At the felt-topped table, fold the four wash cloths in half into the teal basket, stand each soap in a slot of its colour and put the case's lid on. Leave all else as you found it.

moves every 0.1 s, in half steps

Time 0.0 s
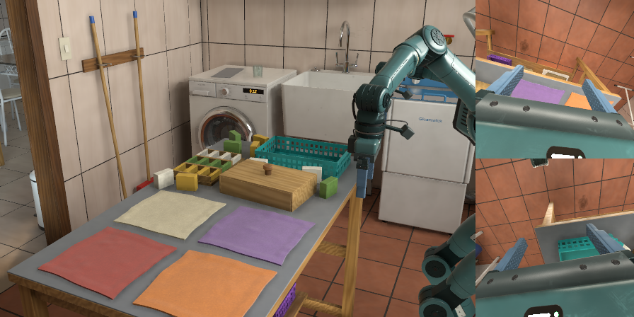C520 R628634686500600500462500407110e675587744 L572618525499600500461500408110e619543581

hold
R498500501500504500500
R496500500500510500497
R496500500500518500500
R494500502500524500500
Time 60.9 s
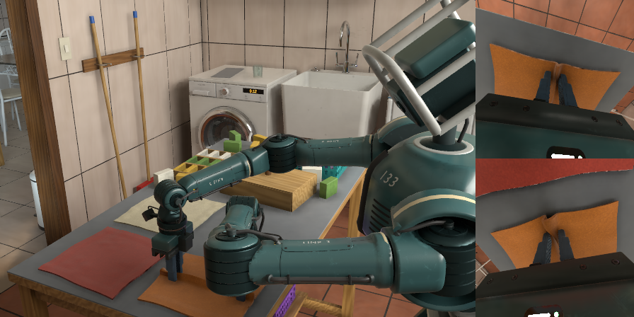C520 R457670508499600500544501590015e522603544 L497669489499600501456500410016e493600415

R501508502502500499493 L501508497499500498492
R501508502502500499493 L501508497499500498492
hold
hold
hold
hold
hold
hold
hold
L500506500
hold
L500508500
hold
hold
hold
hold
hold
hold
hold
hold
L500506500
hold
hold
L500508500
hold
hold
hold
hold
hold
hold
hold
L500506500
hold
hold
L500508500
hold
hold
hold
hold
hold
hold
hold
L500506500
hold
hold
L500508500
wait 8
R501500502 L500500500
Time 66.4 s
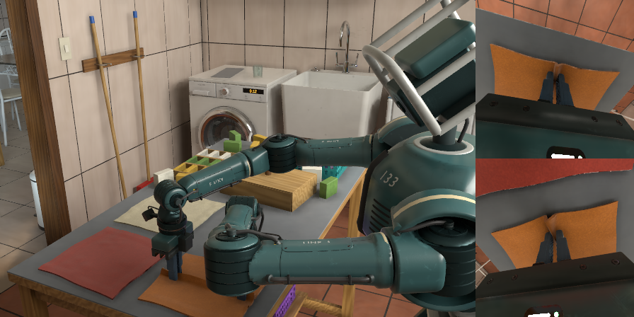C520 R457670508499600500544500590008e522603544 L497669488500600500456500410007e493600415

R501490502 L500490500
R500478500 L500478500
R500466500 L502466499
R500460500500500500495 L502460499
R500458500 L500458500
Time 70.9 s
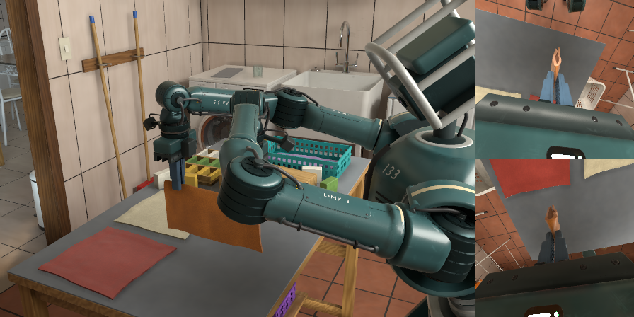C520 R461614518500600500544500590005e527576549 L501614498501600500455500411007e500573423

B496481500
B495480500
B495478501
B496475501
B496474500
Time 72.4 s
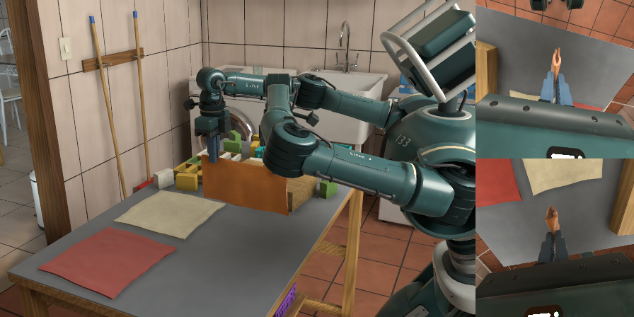C520 R481615562501600500544500590005e546576592 L521614542501600500456500410007e519573466

B493462500
B492462500
B492461500
B492461501
B493460501
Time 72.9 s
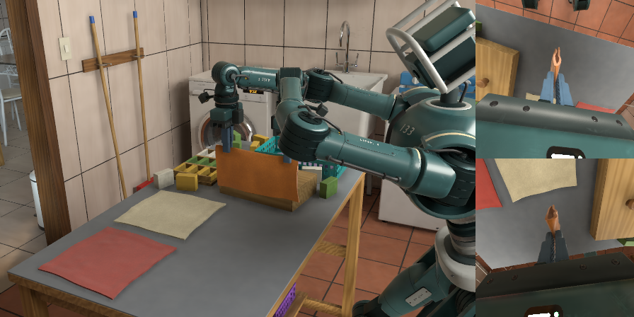C520 R489615582500600500544500590005e554576612 L530614562501600500456500410007e528573486

B493460500
B492460500
B492459500
B492459500
B492460500
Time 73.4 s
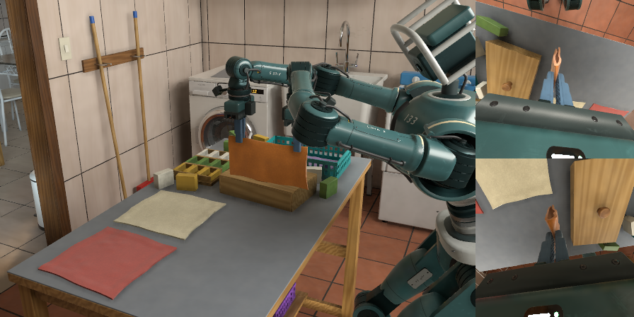C520 R498615603500600500544500590005e563576633 L539614583501600500456500410007e537573507

B492460501
B492460501
B492461500
B492461500
B493461500
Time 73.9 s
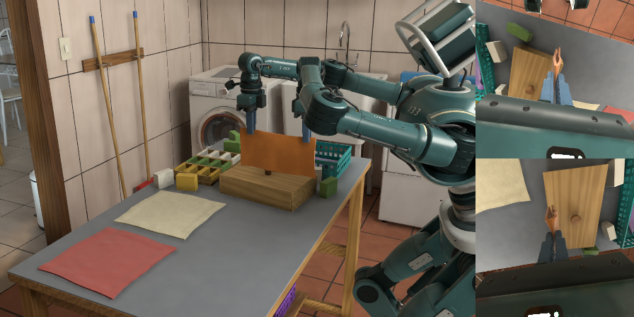C520 R507615623500600500544500590005e572576653 L548614603501600500456500410007e546573527

B493462500
B493462500
B493463501
B493464501
B493465500
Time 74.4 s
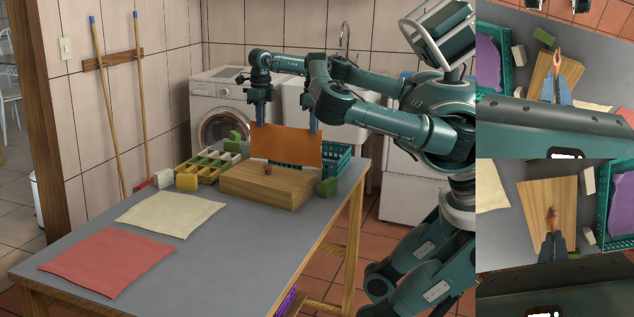C520 R514615640500600500543500590005e580576672 L555614620501600500456500410007e554573547

B493466500
B493467500
B494468500
B494470500
B494471500
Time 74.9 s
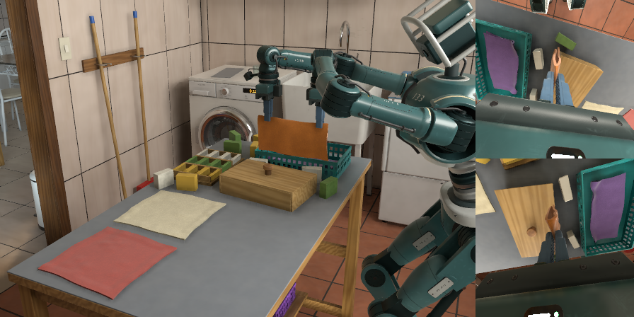C520 R522615657500600500543500590005e587576689 L562614637501600500456500410007e562573563

B495472501
B495473501
B495475500
B495476500
B496478500
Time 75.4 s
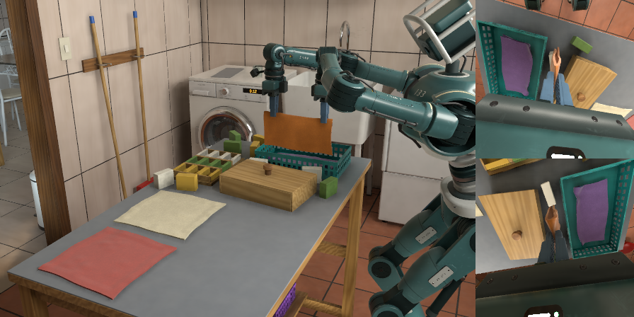C520 R528614672500600500543500590005e593576703 L568614652501600500456500410007e568573577

B496480500
B496481500
B497483500
B497485500
B497486500
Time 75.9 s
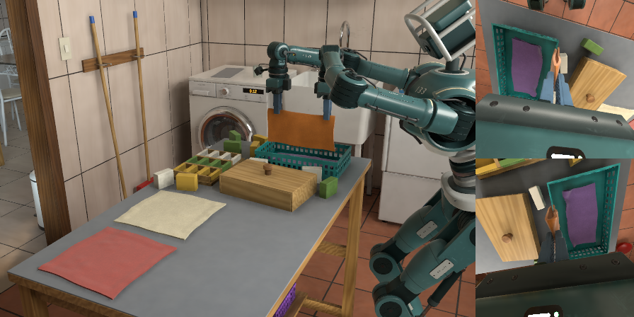C520 R532615680501600500543500590005e597576712 L572615661501600500456500410007e572573586

B498488500
B498490500
B499492500
B499494500
B499496500
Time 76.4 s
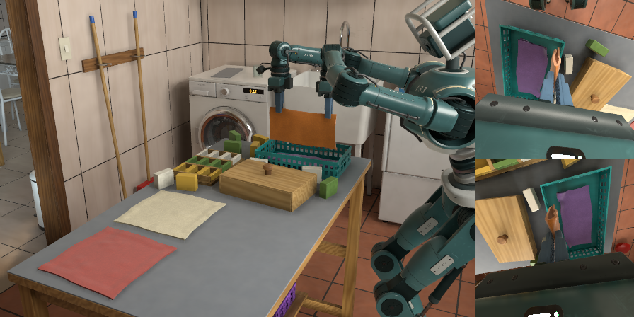C520 R533615685500600500543500590005e599576717 L574614665501600500456500410007e574573591

B499497500
hold
hold
hold
R504500510 L504500510
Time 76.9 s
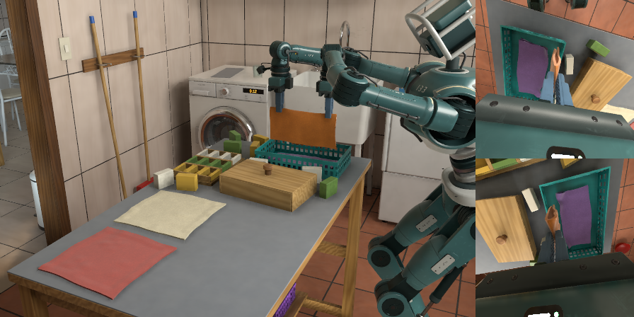C520 R534615685501600500543500590005e599576718 L574614666501600500456500410007e574573592

R507500522 L507500522
R509502537 L508500535
R511502543 L511502543
R512504549 L514504548
R515504550 L515506550
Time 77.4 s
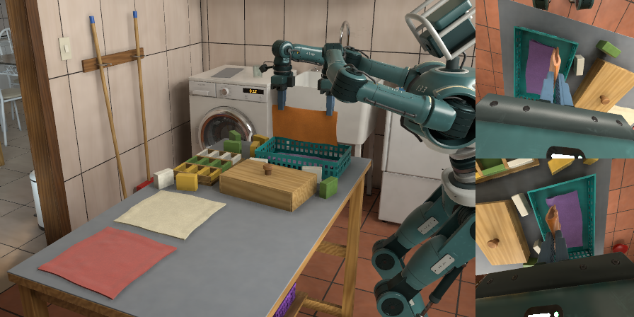C520 R537615696500600500543500590005e602576727 L577615676501600500456500410007e575573601

R515506550 L515508550
R513508546500502500500 L513508546
R511510543 L511508543
R511510540 L511510540
R511512536 L511512536
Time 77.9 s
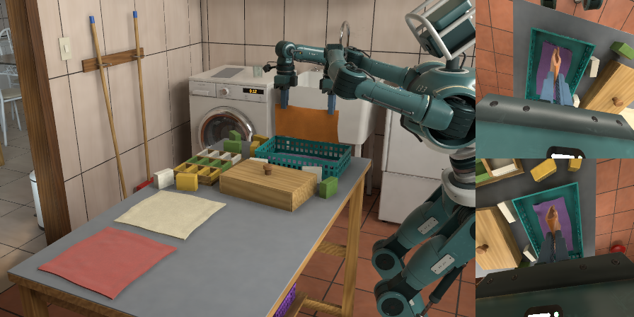C520 R541618708500600500544500590005e607578738 L581618688501600500456500410007e578573613

R510512531 L510514531501502502500
R510514527 L509514525
R508516523 L508514521
R507520519 L508520521
R506524517 L507526519
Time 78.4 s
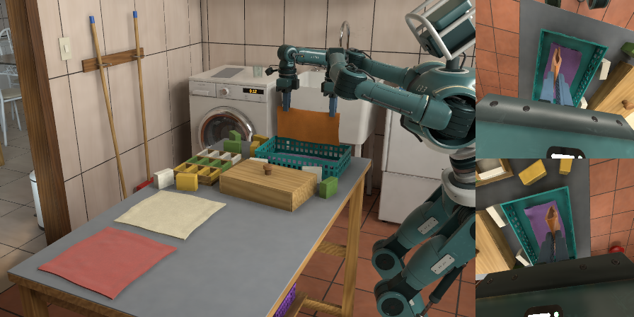C520 R543622715500600500544500590005e611580744 L584622695500600500455500411007e581575620

R505532516 L505534516
R506540513 L505540511
R505544511 L506542510
R504542507 L505540508
R502534503 L503532505
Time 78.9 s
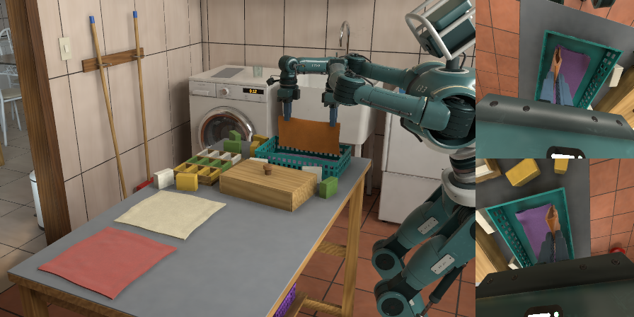C520 R545633718500600500544500590005e613585748 L585633698500600500455500410007e581581623

R501522502 L501524502
R501512502 L500512500
hold
hold
hold
